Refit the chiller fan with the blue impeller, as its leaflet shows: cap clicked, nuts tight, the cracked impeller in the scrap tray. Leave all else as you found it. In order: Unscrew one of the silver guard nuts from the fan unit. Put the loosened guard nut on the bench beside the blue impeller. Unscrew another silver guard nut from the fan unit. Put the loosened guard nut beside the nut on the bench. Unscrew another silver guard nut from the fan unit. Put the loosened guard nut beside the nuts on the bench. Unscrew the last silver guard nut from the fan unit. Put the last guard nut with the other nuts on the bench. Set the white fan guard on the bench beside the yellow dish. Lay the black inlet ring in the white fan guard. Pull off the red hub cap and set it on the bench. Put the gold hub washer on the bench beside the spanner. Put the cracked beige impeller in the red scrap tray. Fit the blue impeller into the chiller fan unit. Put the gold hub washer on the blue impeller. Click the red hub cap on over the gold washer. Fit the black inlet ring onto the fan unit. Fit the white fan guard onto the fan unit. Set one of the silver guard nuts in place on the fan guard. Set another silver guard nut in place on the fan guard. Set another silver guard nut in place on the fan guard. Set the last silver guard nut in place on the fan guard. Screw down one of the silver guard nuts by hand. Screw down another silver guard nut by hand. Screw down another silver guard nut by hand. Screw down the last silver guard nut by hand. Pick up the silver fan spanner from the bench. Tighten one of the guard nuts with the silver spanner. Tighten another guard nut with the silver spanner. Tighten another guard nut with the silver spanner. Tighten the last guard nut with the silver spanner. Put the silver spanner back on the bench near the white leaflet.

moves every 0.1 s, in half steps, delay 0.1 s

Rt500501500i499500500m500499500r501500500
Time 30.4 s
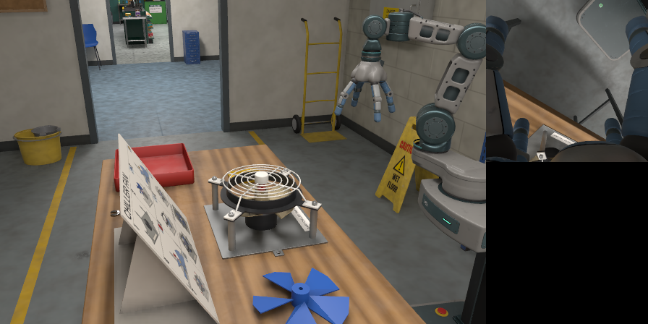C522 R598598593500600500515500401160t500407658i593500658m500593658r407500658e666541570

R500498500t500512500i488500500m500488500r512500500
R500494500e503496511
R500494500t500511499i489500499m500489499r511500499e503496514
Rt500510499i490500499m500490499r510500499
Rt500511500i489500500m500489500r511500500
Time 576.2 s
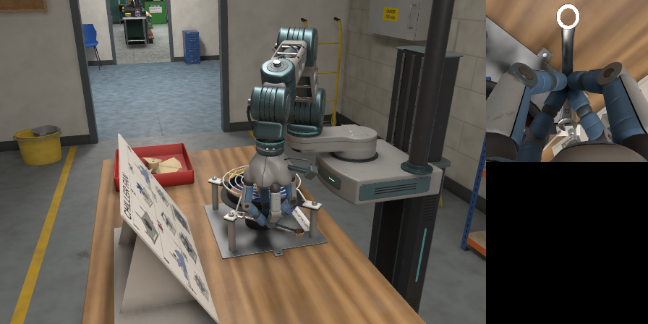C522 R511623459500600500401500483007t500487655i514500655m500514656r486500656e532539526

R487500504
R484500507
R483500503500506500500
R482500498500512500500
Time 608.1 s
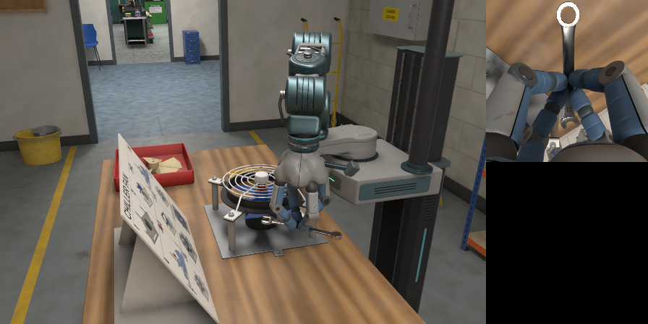C522 R526615442501600500404500472010t500488655i516500656m500517657r490500657e540541513

B480499534
R507494499 B470499550
B464498560
R504496501 B461498565
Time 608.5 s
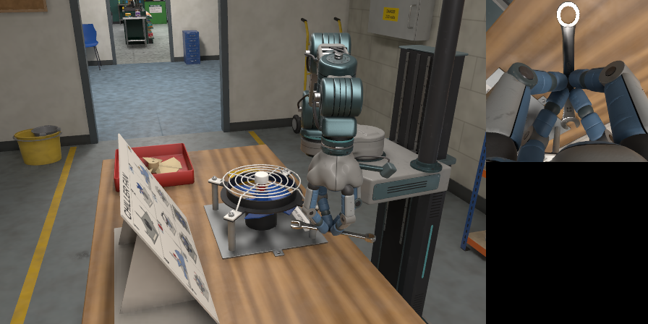C522 R552614437501600500408501462010t500488655i516500656m500517657r490500657e561541509

R503500500501498501500 B462498563
B466498555
R497500500500500500500 B472499544
B482499527
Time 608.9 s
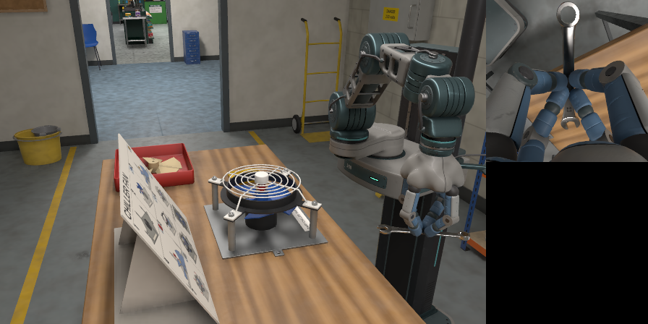C522 R591614436500600500416500446010t500488655i516500656m500517657r490500657e583541507

R493500501 B492500511
R492506500
hold
hold
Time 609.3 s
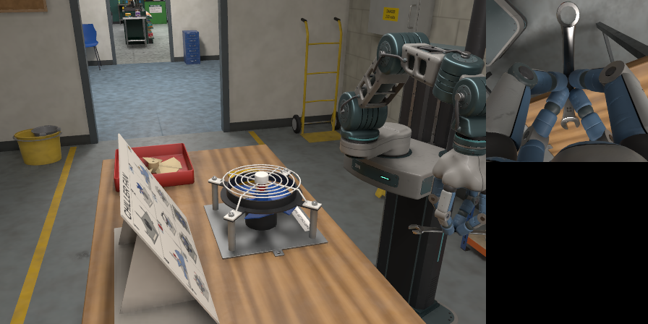C522 R602615437500600500419500442010t500488655i516500656m500517657r490500657e591541508

hold
hold
R479490521500456500500
R456486546500412500500
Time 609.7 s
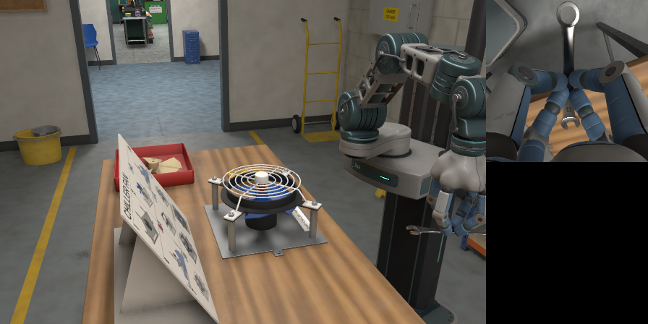C522 R602615437500600500421500439010t500488655i516500656m500517657r490500657e590540509

R430482572499394499500
R417482587500394500500
R409480596500394500500
R406480598501392501500
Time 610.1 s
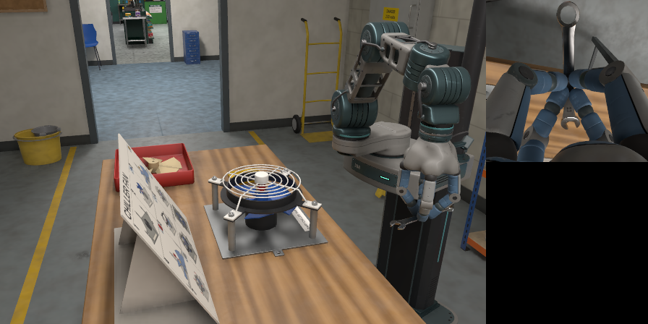C522 R586611453500600499485499401010t500488655i516500656m500517657r490500657e580533527

R406480598503392500500
R406480598503392500500
R405480600501394501500
R405478600501394501500
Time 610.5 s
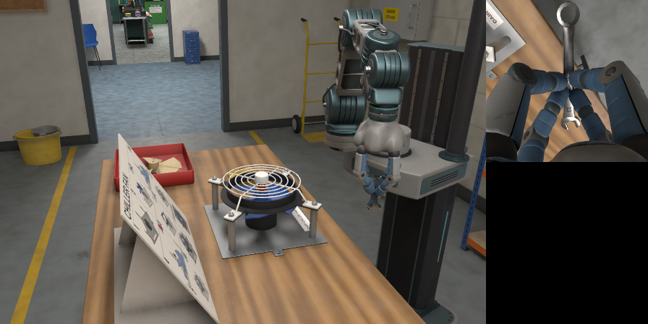C522 R566607474500600499560499420010t500488655i516500656m500517657r490500657e572527547

R406480598501392501500
R406480596503392500500
R413482591503394500500
R424484580500394500500
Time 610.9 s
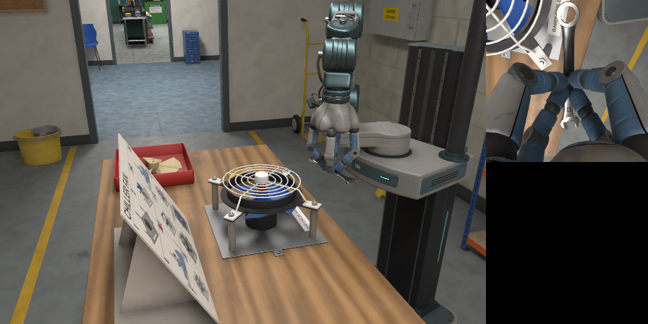C522 R548603492500600500597500477010t500488655i516500656m500517657r490500657e568525560

R439488563500392500500
R454490545501400501500
R476494524500436503500
hold
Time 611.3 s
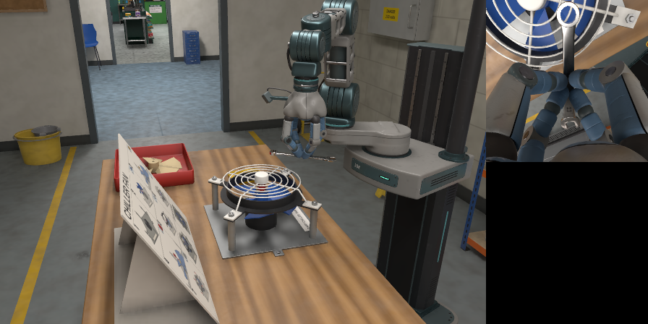C522 R535601506501600500586499551010t500488655i516500656m500517657r490500657e566524570

R500500500500496500500
hold
hold
hold
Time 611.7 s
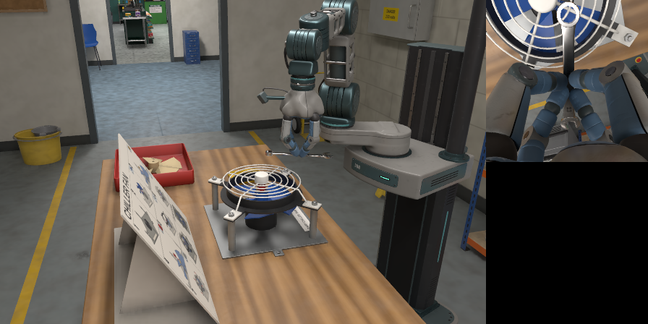C522 R534601507500600500580500560010t500488655i516500656m500517657r490500657e566524571

R490504524500520500500
R477510551500540500500
R464512580500548500500
R454512599500548500500e505498562
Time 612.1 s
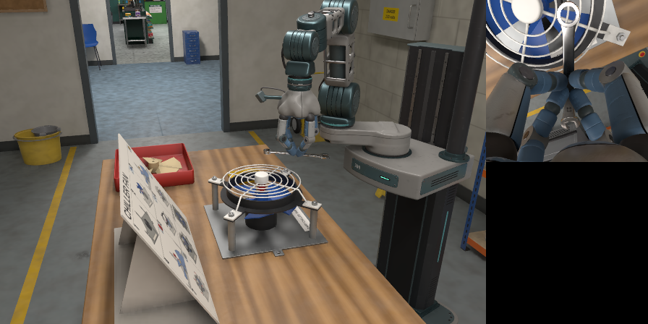C522 R531602514500600500590500545010t500488655i516500656m500517657r490500657e567523577

R451512610500546500500e507500564
R448514616500546500500e508498559
R448522613500546500500
R451532607501546501500
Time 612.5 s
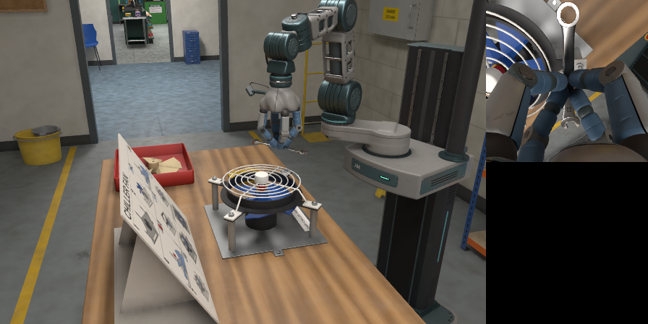C522 R520605538500600499599500511010t500488655i516500656m500517657r490500657e569523590

R461550586501548501500
R474564559500544500500
R487564530500528500500
R496554510
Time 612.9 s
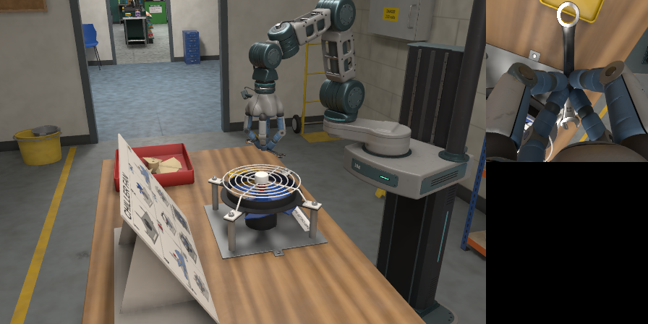C522 R512617554500600499598500479010t500488655i516500656m500517657r490500657e566524593

R500530500501502501500
hold
hold
hold
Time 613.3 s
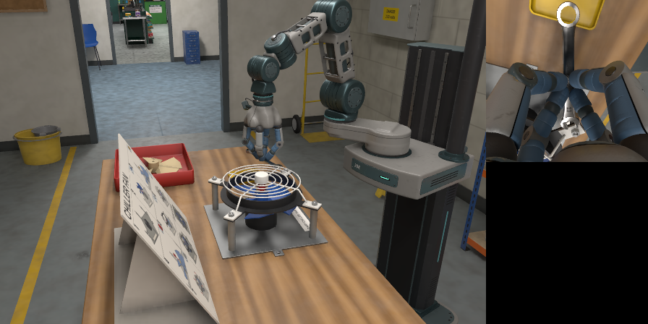C522 R512622554500600500597500476010t500488655i516500656m500517657r490500657e565524592

R500500500
R504502499500502500500
R513502499501506499500
R513502496
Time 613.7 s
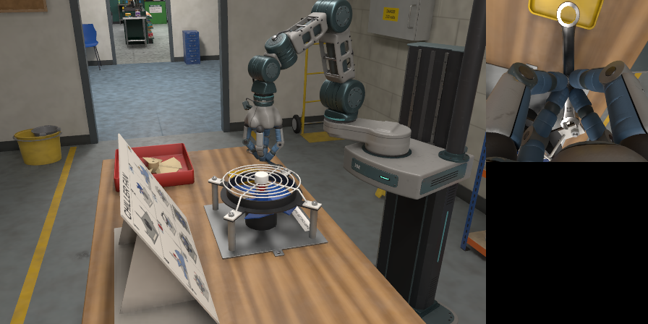C522 R513623554500600500597500475010t500488655i516500656m500517657r490500657e565524592

R513502493500502500500
R510500490
R511498489
R514500489500504500500
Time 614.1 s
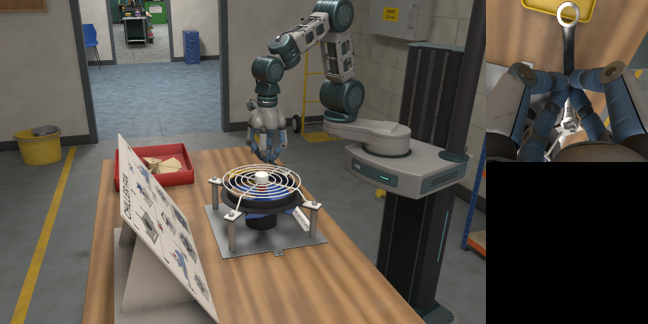C522 R516623553500600500596500473010t500488655i516500656m500517657r490500657e566524591

R517502492500508500500
R518500499500516500500
R518500504499524499500
R516502507499522499500
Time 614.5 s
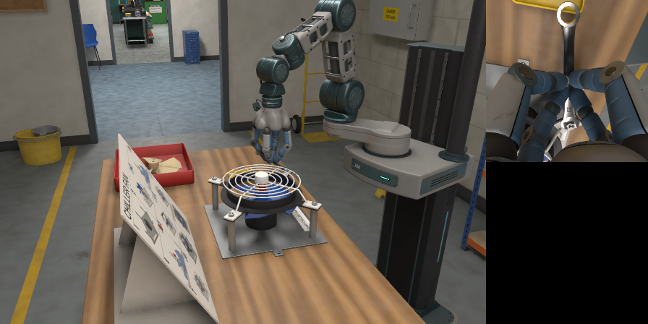C522 R519623552500600500593500462010t500488655i516500656m500517657r490500657e568523592

R510500504501512499500
R506498500
hold
hold
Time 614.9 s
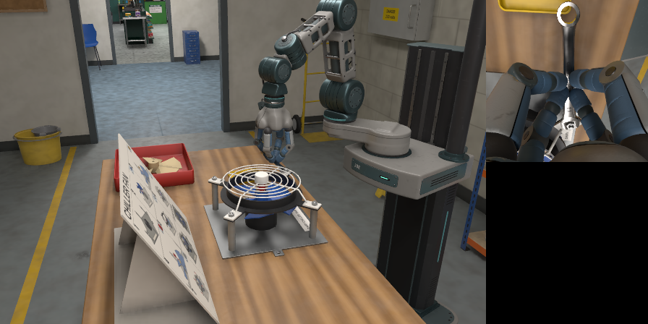C522 R520623553500600500590500457010t500488655i517500656m500517657r490500657e569523593

R524500507500532500500
R547500510500566500500
R559498506500580500500
R561498496501582499500
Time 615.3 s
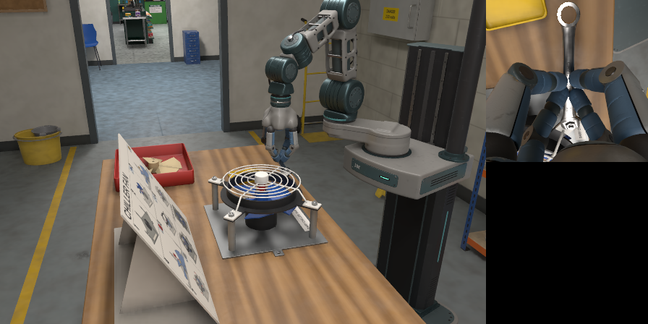C522 R526623554500600500572500431010t500488655i516500656m500517657r490500657e572522595

R558500488500580497500
R557500478499580499500
R554500469499580499500
R547498465500574497500
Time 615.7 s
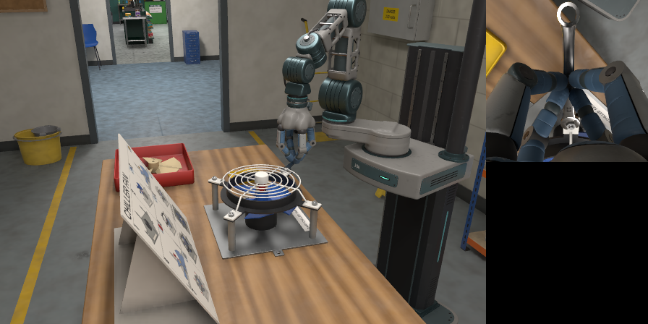C522 R539623551499600500511500401010t500488655i516500656m500517657r490500657e579522599

R530498473500546497500
R514500486499516499500
hold
hold
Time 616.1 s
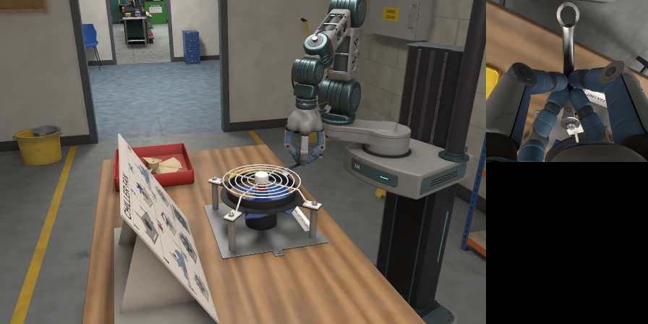C522 R542623548499600501490501401010t500488655i516500656m500517657r490500657e579522599

R521500468499540499500
R534498438499584499500
R530498420499602499500
R513498414499602499500
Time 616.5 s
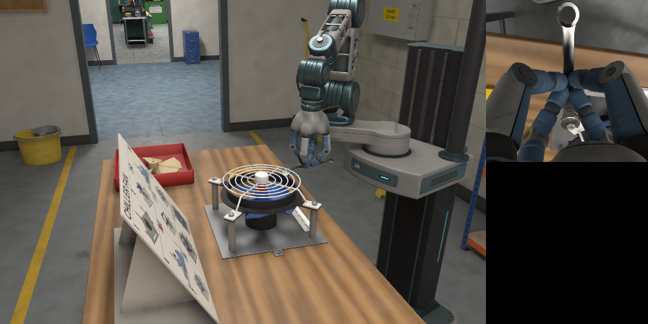C522 R546623542500600501452501412010t500487655i516500656m500517657r490500657e578522596

R496498411497602500500e469504438
R482500416496594501500
R479498439493560501500
hold
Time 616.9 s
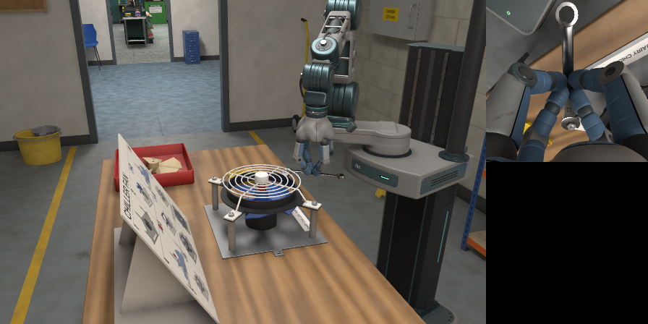C522 R547623528501600503406503466010t500487655i516500656m500516657r490500657e572522582

hold
hold
R500498494494490503500
R508498509494480503500
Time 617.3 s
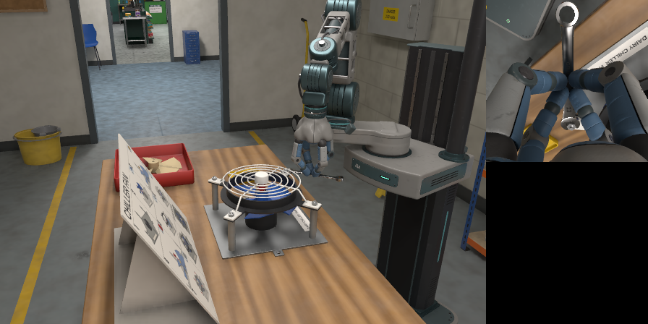C522 R546623528501600503406502467010t500487655i516500656m500516657r490500657e572522582

R514498511496478501500
R517496511497480500500
R521496513497480500500
R525498517500474500500
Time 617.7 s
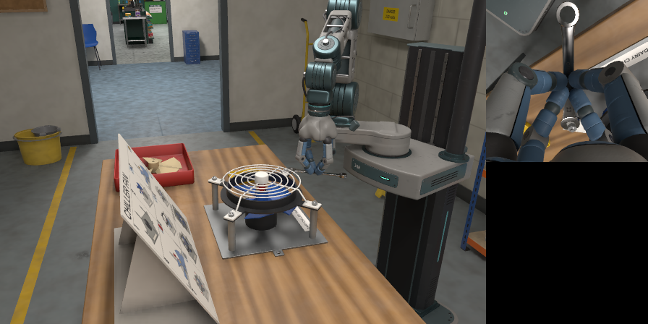C522 R549623531500600500411501454010t500487655i516500656m500516657r490500657e574522587

R521498547500444500500
R507500578500410500500
R484498595499392499500
R461500589500388500500
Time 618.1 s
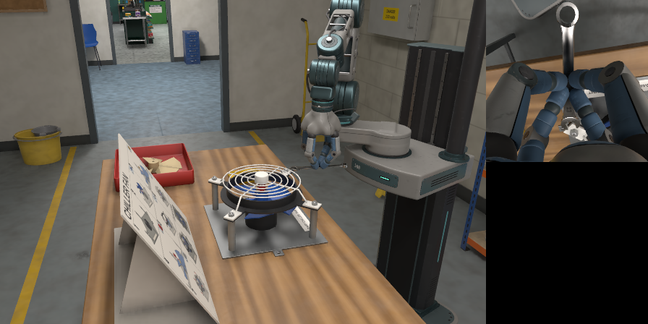C522 R551623545500600499452500412010t500487655i516500656m500516657r490500657e580522601

R441500575501388499500
R427498560501390499500
R415500545500390500500
R406500528500388503500
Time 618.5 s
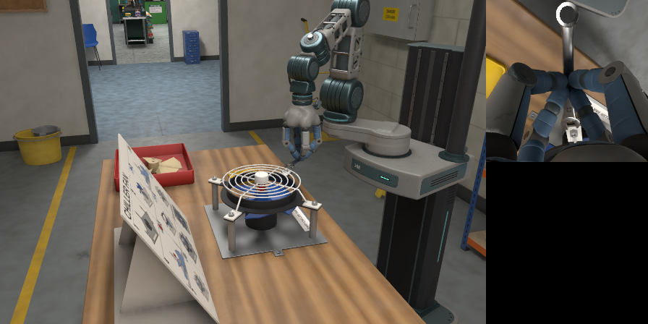C522 R537623559502600499532499405010t500487655i516500656m500516657r490500657e581522603

R402500509500388503500
R407500491501396501500
R441500488501434501500
R479500493500476503500
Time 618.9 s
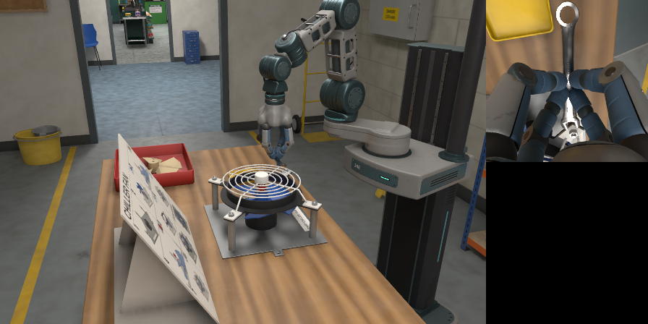C522 R519623559502600500585499448010t500487655i516500656m500516657r490500657e570523595

hold
hold
hold
R499500499
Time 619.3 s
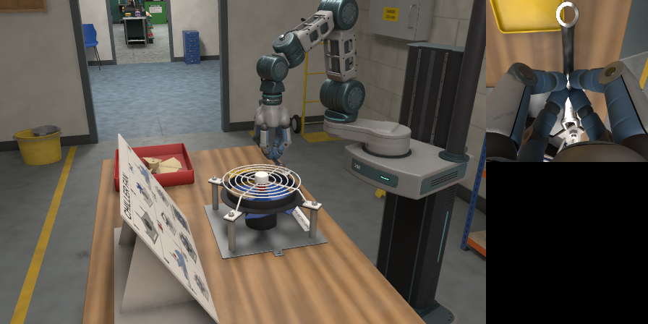C522 R519623559501600500586499449010t500487655i516500656m500516657r490500657e570523595

R501500499500502500500
R511498497501514501500
R523498495501526501500
R520500492499520501500
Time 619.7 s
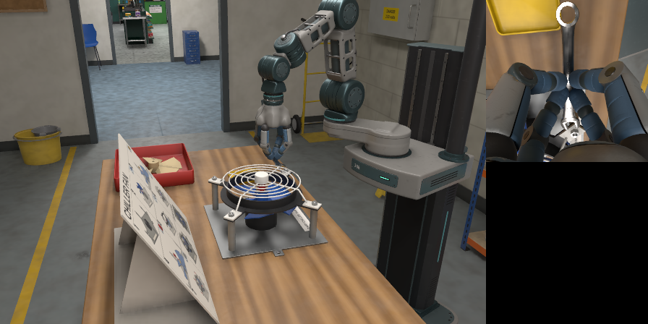C522 R522623558500600501580501440010t500487655i516500656m500516657r490500657e572523596

R511500489500508500500
R506500486
R506500483
R509500486500504500500
